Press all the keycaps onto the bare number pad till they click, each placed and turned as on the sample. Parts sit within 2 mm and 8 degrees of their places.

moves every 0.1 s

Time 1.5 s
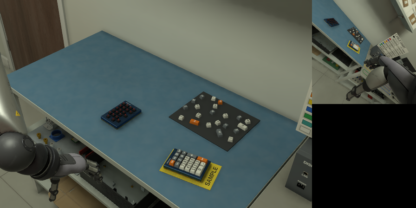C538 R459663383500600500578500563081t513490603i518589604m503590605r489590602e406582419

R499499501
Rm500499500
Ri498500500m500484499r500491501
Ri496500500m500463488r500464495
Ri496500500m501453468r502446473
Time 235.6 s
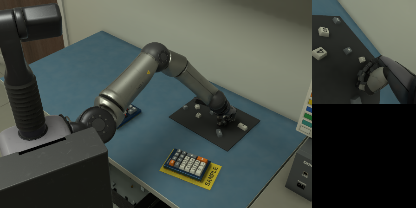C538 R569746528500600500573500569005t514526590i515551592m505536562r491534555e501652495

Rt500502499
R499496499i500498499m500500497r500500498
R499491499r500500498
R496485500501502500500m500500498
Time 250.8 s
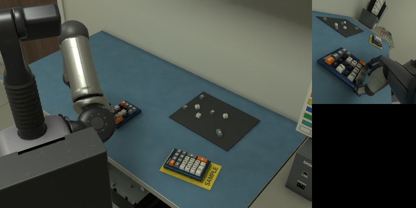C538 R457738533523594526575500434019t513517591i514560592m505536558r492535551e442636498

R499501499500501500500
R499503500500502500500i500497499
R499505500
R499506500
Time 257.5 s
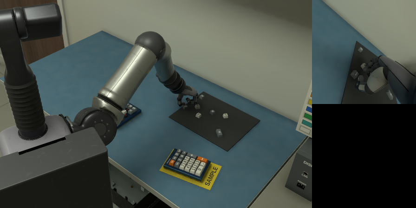C538 R534741550500600500593500536008t515525591i514555592m505536562r492534555e497641492

hold
hold
hold
R498505502
R496510505
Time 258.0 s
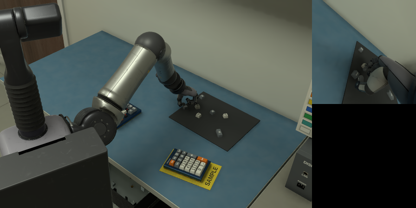C538 R534742550500600500593500536008t515525591i514555592m505536562r492534555e498641492

R496513505
R497512503
R498508501
hold
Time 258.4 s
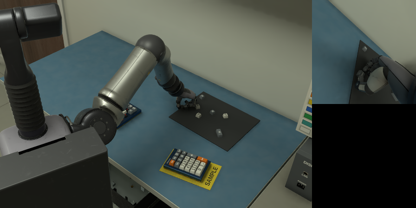C538 R533746551500600500593500536008t515525591i514555592m505536562r492534555e498645494

hold
Rt500503500i501496500
Rt500504500i501495500
Ri501495500
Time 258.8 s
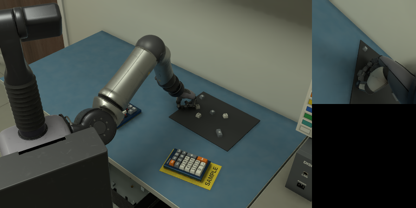C538 R533746551500600500593500536004t515527591i515552592m505536562r492534555e498645494

Rt500499500i500499500
Rt500500498i500497498m500500499r500500499
Rm500500498r500500498
Rt500502499m500500497
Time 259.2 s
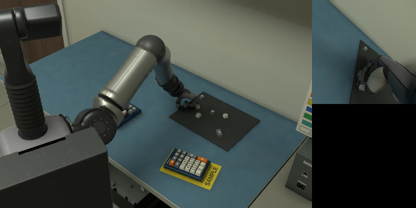C538 R533746551500600500593500536005t514526590i515551591m506536561r492534554e498645494

R499496499r500500498
R499492499m500500498r500500498
R496485499500501499500m500500498
R491480499500504500500m500501498r500501498
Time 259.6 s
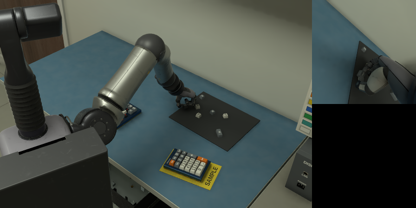C538 R533743551500600500593500536005t514526590i515551591m506536558r492534552e497644494

R481477499500508500500
R471477498500513500500
R460481498500519500500e477485505
R452484498500523500500
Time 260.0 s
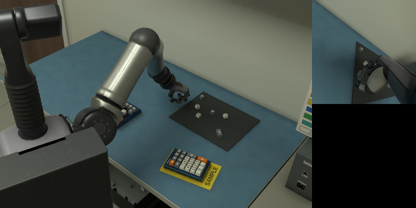C538 R524737551500600500598500522005t514526590i515551591m506537557r492535551e493639493

R446490497500525500500
R444495497500526500500
R443498497500526500500
R443499497500527500500
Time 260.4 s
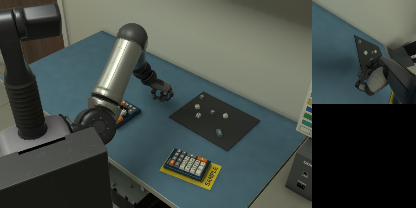C538 R507735550500600501600500494005t514526590i515551591m506537557r492535551e484637497

R443500497500527500500
R443500497500527500500
R443500497499526500500
R443499497499526501500
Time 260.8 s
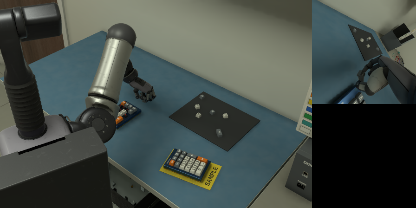C538 R490735549501600501594499466005t514526590i515551591m506537557r492535551e476640501

R443499497500526501500e471512513
R445500497500526500500
R451503497500523500500
R460505498500519500500
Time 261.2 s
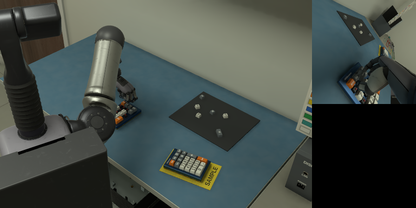C538 R474736548501600500581499442005t514526590i515551591m506537557r492535551e467643505

R472506498500513501500
R482505498500509501500
R490503499
R495502499
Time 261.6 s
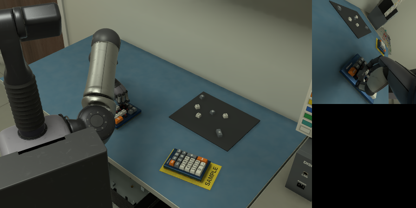C538 R468738548500600500575500434005t514526590i515551591m506537557r492535551e464647507

hold
R499500499
hold
hold
R500501499i500498500
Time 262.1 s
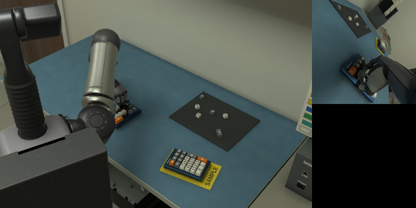C538 R467738548500600500575500434005t514526590i515551591m506537557r492535551e464647507

R500503500
R500506500i500499500m500500501r500500501
R499508500t500501499
R499508499
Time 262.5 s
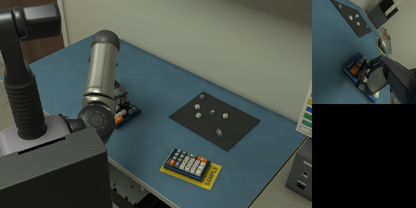C538 R467740548500600500575500434005t514526590i515551592m506537558r492535552e463648508

R499507499t500501500
hold
Rt500499500i500501500
Rt500498500i500503500
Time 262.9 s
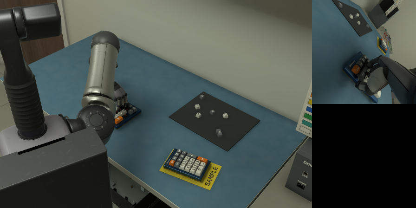C538 R467741548500600500575500434006t514525590i515551591m506537558r492535552e463649508

Rt500497500
Rt500498500
R500499499t500501500
R499495498t500501500
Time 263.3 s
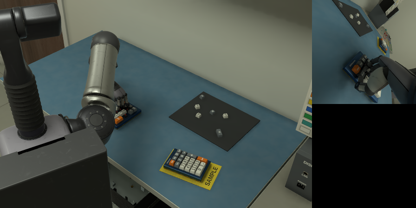C538 R467741548500600500575500434008t514524590i515552591m506537558r492535552e463650508

R498491496i499503502
R498491496
R498493497i499501500m500500502r500499501
Ri500500499m500500503r500499502
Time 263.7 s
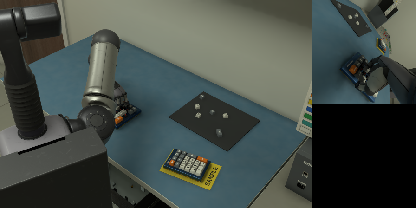C538 R467739547500600500575500434009t514525590i514555592m506537559r492534552e463648507

Rr500499503
Rm500500502
hold
R500499498499500499500m500500501r500500501
R505499496495500494500
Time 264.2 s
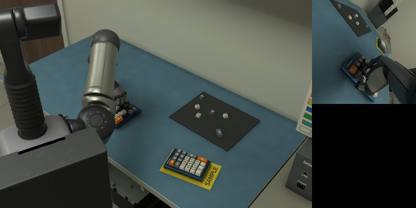C538 R467739547500600500575500434009t514524590i515554592m506537562r492534555e463648507

R510499494491500489500
R510502494491500489500
R506506496
R502511498
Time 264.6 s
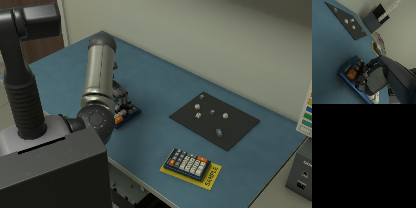C538 R470740546510599492574487435008t514525590i515554592m506537562r492534555e460651509

R500513499
R500513498
R501512498
Rt501498504
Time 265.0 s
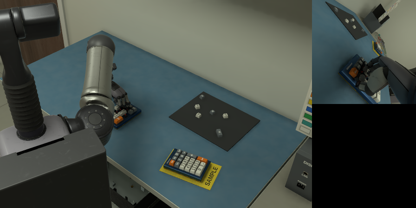C538 R469741546511599492575487435006t514527586i515554592m506537562r492534555e460653509

Rt500497505
Rt500496506
Rt500495507
R503507497
R503499497t500494508
R505490496498499500500e500490497
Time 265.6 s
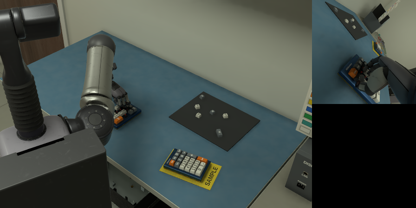C538 R469740546510599492574487435008t514526590i515554592m506537562r492534555e460653509

R514486493499497500500t500494507
R525485489500493500500
R542487483501489501500t501498501
R556491477501485501500t500503497
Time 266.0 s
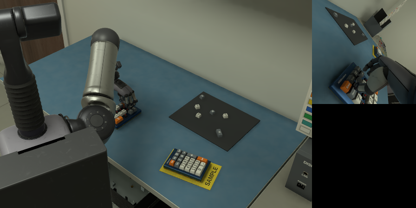C538 R478736543510599493579487440013t515520595i515554592m506537562r492534555e463646507

R566496473501483502500t500504496
R570498471501482502500
R571499470501481503500t500502498e537475475
R571499470501481503500
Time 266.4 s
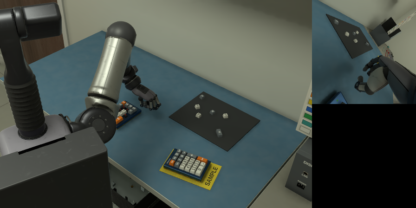C538 R500736535509600496590490457009t515524591i515554592m506537562r492534555e476637500

R571499470501481503500
R571499470501481503500
R571500470501481503500
R571500469501481503500e523490479
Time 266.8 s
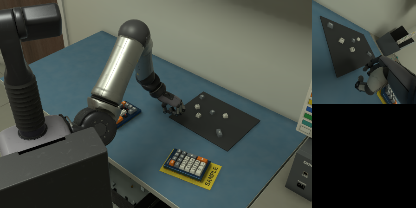C538 R523736527506600499597494476008t515525590i515554592m506537562r492534555e486632492

R571500469500481503500e513494487
R572500470500481502500e506499495
R572501471500480502500e507506500
R571503472500481502500e515512501
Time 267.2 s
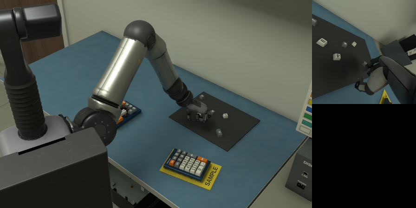C538 R545736518503600500600497497008t515525590i515554592m506537562r492534555e490631489

R562507475500483502500
R551509479500486502500
R535510485500490501500
R522509490
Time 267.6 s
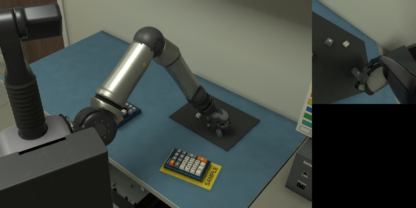C538 R561740512500600500599500512008t515525590i515554592m506537562r492534555e496635489

R512507495500497500500
hold
hold
R500500500
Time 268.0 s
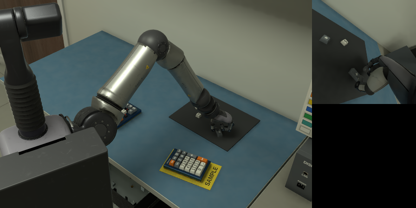C538 R564741512500600500599500513008t515525590i515554592m506537562r492534555e499637488

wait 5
R498500500
hold
hold
hold
hold
R498504502
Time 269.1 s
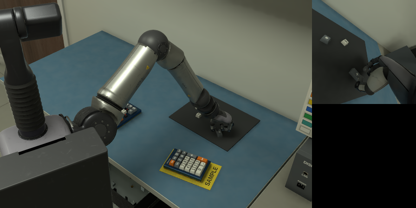C538 R563741512500600500599500513008t515525590i515554592m506537562r492534555e500638488

R497510505
R497513505
R498512504
R499508502
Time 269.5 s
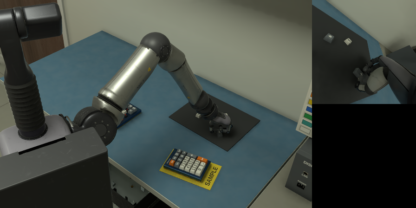C538 R563745513500600500599500513008t515525590i515554592m506537562r492534555e501640488

hold
hold
Rt500503500i500496500
Rt500504500i501495500
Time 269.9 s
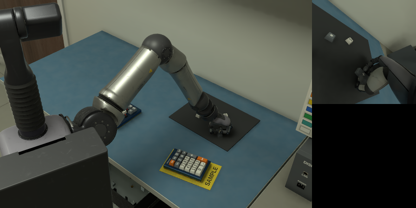C538 R563746513500600500599500513008t515525591i515554592m506537562r492534555e502641488

Ri501495500
Rt500499500i500499500
Rt500500499i500498499m500500499r500500499
Ri500498498m500500498r500500498
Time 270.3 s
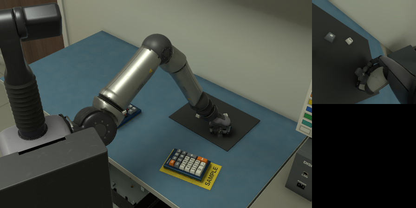C538 R563746513500600500599500513006t514526591i515551592m506537562r492534555e502641488

R499499499t500502499i500497499m500500497r500500497
R498495499
R498491499m500500498r500501498
R497485500500498500500t501503499
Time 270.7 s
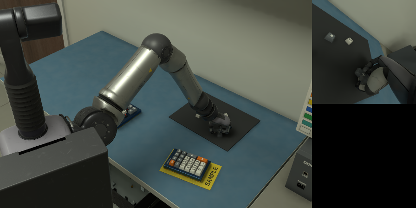C538 R563745513500600500599500513005t514526590i515550592m506537559r492534552e502640488

R494481501500496500500m500500499r500501499
R487478502500491500500
R480477504500487500500
R473480506500481500500e504475472
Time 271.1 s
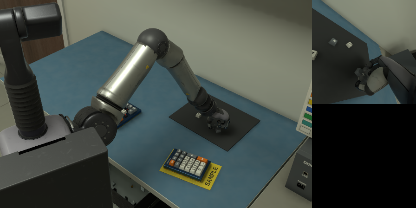C538 R560739514500600500598500521005t515526591i515550592m506537558r492535551e499634486

R468484507500477500500e505478470
R465490508500474500500e505483474
R463495508500473500500e501487482
R463497509500473500500e497490490
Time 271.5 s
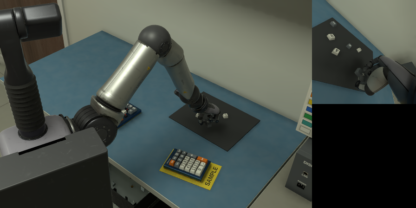C538 R550735516500600500589500545005t515526591i515550592m506537558r492535551e501628477

R462499510500473500500e495492495
R462499510500473500500e494493497
R462500509500473501500e494494498
R462500509500472501500e495495498
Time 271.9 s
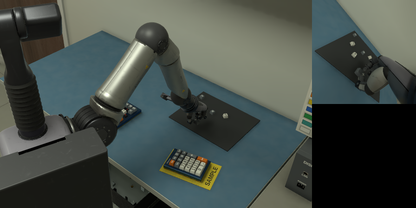C538 R539735519501600500573500568005t515526591i515550592m506537558r492535551e499626476

R462499509500472501500e496496498
R461500509500472500500e497496498
R462499509500473500500e497497499
R462499509500473500500e498498499
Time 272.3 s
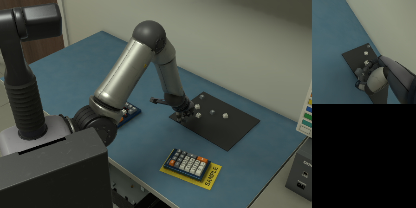C538 R527735522501600500550500587005t515526591i515550592m506537558r492535551e497624476

R462499509500473500500e498498499
R462500508500473500500e500499499
R462500509500472501500e500500500
R462500509500472501500e500500501
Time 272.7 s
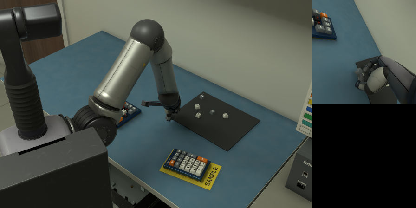C538 R515735524501600500523500597005t515526591i515550592m506537558r492535551e496623476

R463499509500473500500e497500504
R463499509500473500500e493500507
R463499509500473500500e488500512
R462500508500473500500e483501516
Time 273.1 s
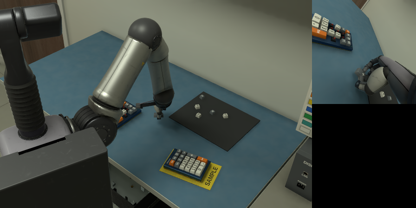C538 R504735527501600500494500600005t515526591i515550592m506537558r492535551e494623478

R462500509500473500500e478501520
R462500508500473501500e472502523
R462500508500473501500e466504526
R462500508499473501500e466505525
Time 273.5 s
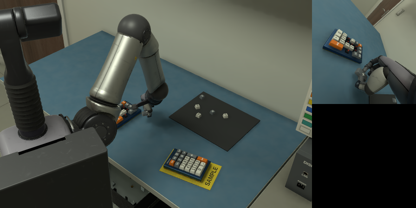C538 R493735530501600501465500594005t515526591i515550592m506537558r492535551e485624484

R462500508499473500500e472505520
R462500508500472500500e480505514
R463501508500473500500
R468502507500476500500
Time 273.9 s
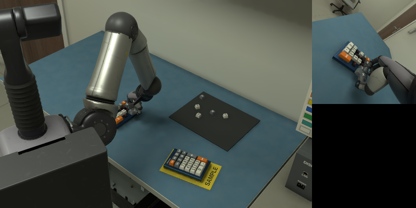C538 R481735533501600500439500580005t515526591i515550592m506537558r492535551e477625490

R473505506500481500500
R481506504500487500500
R487505502500491501500
R493503501
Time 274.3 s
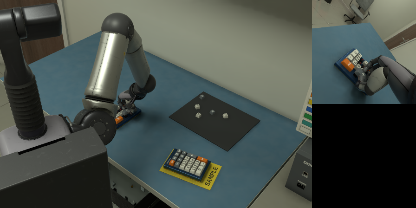C538 R474737534501600500426500568005t515526591i515550592m506537558r492535551e475627492

R496502500
hold
hold
hold
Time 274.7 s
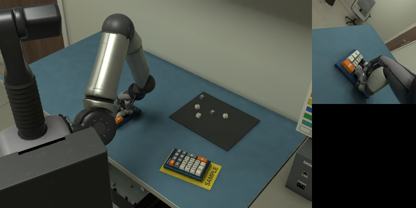C538 R473738534500600500425500566005t515526591i515550592m506537558r492535551e475628493

hold
Rt500503499i501497498
hold
R499501499500498500500t499502500
R499503499500497500500i500498499
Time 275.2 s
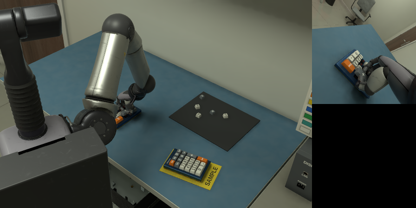C538 R473738534500600500425500566005t515526591i515550591m506537558r492535551e475628493

R499505499
R499505499m500500501r500500501
R499505499
Rt500501499
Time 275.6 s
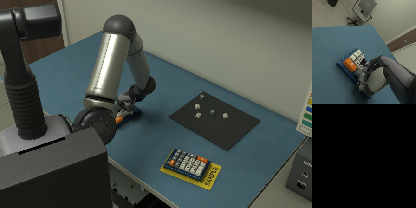C538 R473740534500600500423500564005t514526591i515550592m506537558r492535552e476629494

R499502499t500501500i500499500
Rt500499500i500501500m500500499r500500499
Rt500498500i500502500
Rt500497500i500503500
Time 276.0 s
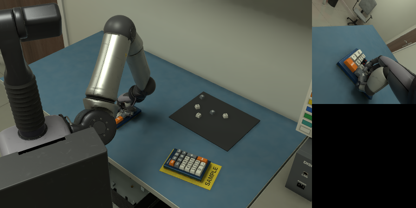C538 R473740534500600500423500564007t514525591i515551591m506537558r492535552e476630494

Rt500498500
R500499500t500499500
R501497501t500501500
R502495503i499501500
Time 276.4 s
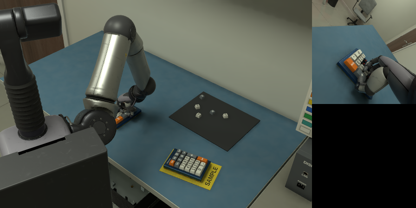C538 R473740534500600500423500564009t514523591i515553591m506537558r492535551e476630494

Ri499501500m500500501r500500501
R500496501500499499500m500500503r500499502
Ri500501500m500500504r500499503
Rr500499503
